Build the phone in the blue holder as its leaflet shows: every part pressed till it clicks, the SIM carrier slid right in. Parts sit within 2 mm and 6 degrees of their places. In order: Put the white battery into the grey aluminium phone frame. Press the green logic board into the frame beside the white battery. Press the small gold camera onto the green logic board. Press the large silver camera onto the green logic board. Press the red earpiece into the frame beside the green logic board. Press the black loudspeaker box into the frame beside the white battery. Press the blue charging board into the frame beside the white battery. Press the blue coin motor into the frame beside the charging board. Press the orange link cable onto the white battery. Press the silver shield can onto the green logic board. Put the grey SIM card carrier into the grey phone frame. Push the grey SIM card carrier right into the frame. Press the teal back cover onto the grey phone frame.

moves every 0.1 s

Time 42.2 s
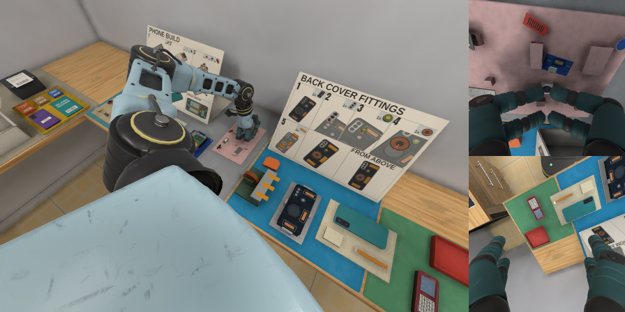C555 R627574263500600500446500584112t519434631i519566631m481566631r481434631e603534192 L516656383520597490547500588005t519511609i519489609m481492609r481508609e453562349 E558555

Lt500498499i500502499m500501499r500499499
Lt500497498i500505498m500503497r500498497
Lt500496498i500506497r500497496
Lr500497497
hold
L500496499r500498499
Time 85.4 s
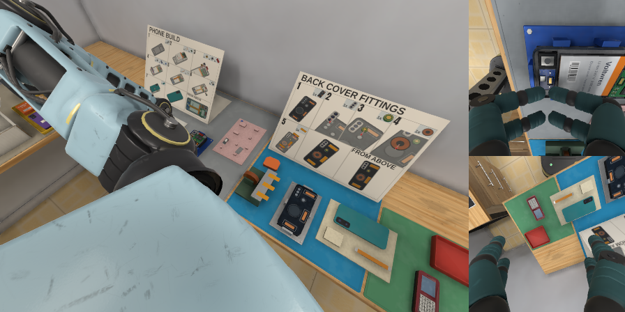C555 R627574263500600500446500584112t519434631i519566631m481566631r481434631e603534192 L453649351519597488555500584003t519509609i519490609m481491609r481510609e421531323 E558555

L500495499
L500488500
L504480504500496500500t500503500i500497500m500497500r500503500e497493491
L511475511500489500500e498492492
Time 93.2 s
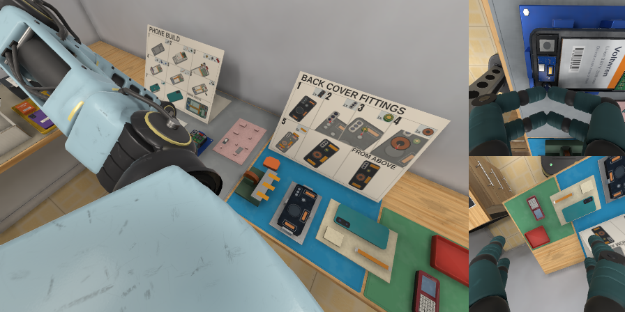C555 R627574263500600500446500584112t519434631i519566631m481566631r481434631e603534192 L457650349519597487555500584000t519508609i519492609m481493608r481507608e422530325 E558555

L500507498
L500508498
L500510498
L501510498
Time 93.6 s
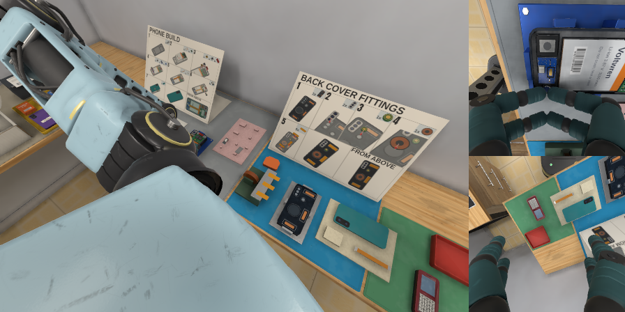C555 R627574264500600500446500584112t519434631i519566631m481566631r481434631e603534193 L457651349519598488555500584001t519508608i519491607m481493608r481507608e423531327 E558555

L501510498t500498500m500502499r500498499
L501510498
L500509498t500497501i500505500m500503498r500497498
L500505498
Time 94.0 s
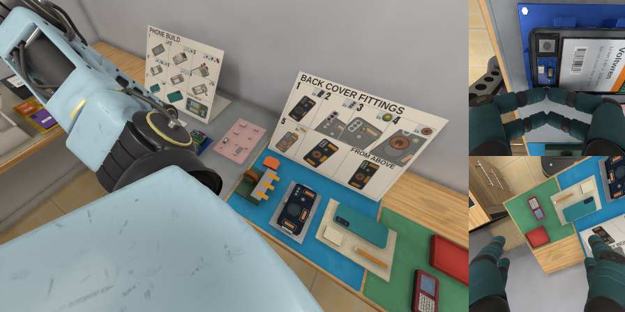C555 R627574264500600500446500584112t519434631i519566631m481566631r481434631e603534193 L457652350518598489555500584001t519508606i519491606m481494608r481507608e423531328 E558555

L499501499
L499498499
L499497499
hold
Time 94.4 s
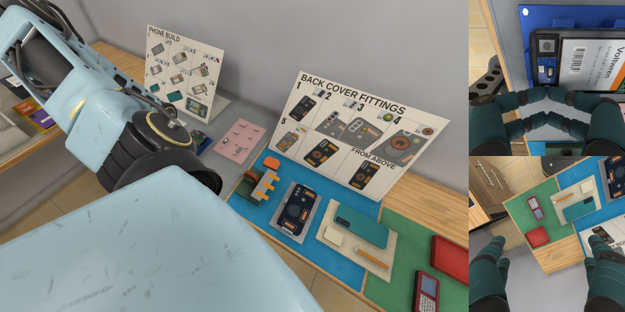C555 R627574263500600500446500584112t519434631i519566631m481566631r481434631e603534192 L457651349518598488555500584000t519508609i519491609m481494608r481506608e423530326 E558555

hold
Lt500497498i500505497
hold
hold
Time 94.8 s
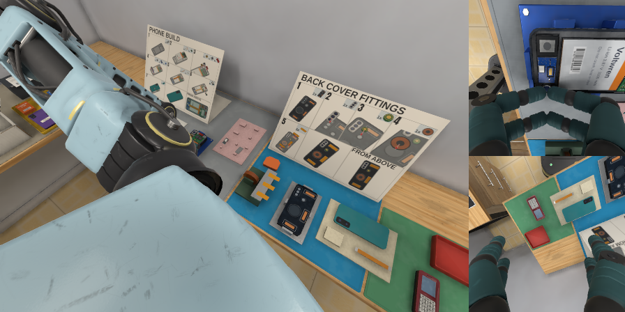C555 R627574263500600500446500584112t519434631i519566631m481566631r481434631e603534192 L457651349519597488555500584000t519508609i519491609m481494608r481506608e423530326 E558555

Lt500499499i500503498m500501499r500499499
Lt500500501i500500501m500500501r500500501
Lt500502500i500498500m500498500r500502500
Lt500504500i500496500m500496500r500504500
hold
Li500498500m500497500r500503500
Lt500502500
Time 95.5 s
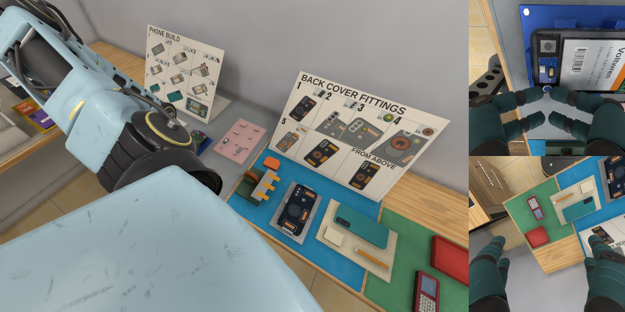C555 R627574263500600500446500584112t519434631i519566631m481566631r481434631e603534192 L457651348519597487555500584006t519511609i519489609m481490608r481510609e423530326 E558555

hold
L500496499
L500491499t500502501
L502483498t500503501i500498500m500498500r500502500
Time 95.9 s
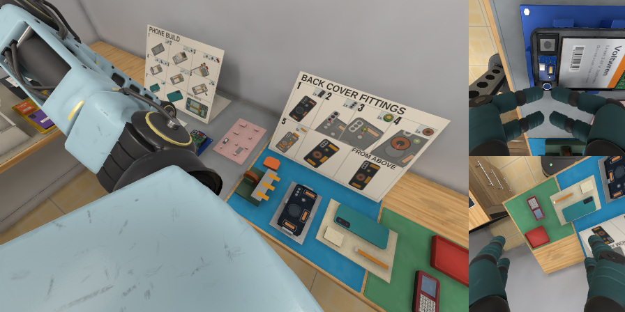C555 R627574263500600500446500584112t519434631i519566631m481566631r481434631e603534192 L457649348519597488555500584008t519512609i519488609m481489609r481511609e422530325 E558555

L507473497t500502500e496484486
L519467494t500501500e498482486
L535464490e502482491
L551469485
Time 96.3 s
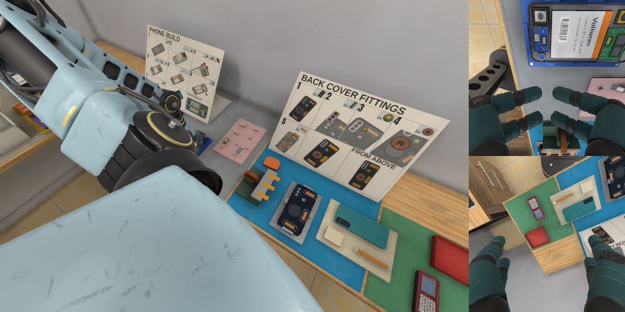C555 R627574263500600500446500584112t519434631i519566631m481566631r481434631e603534192 L465638347519598488555500584011t519514609i519487609m481487609r481513609e422524321 E558555

L562477480
L568486477
L571493474
L571496473e517529533
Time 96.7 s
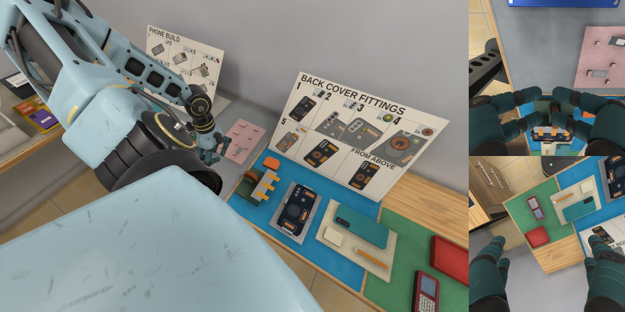C555 R627574263500600500446500584112t519434631i519566631m481566631r481434631e603534192 L489633339518598488555501584011t519514609i519487609m481487609r481513609e428523327 E558555

L571498471
L570499470
L569499468
L568499467
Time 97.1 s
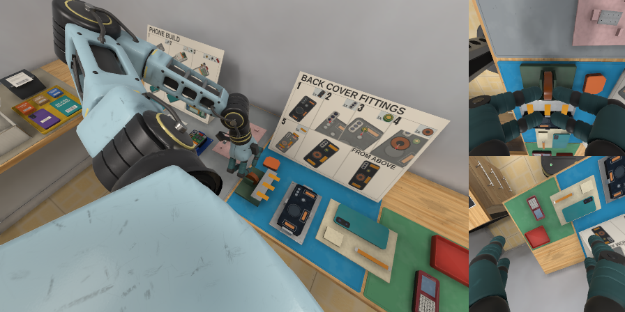C555 R627574263500600500446500584112t519434631i519566631m481566631r481434631e603534192 L514633329518598487555501583011t519514609i519487609m481487609r481513609e435540340 E558555

L568499466
L567499464
L566499462
L565499460e569565500
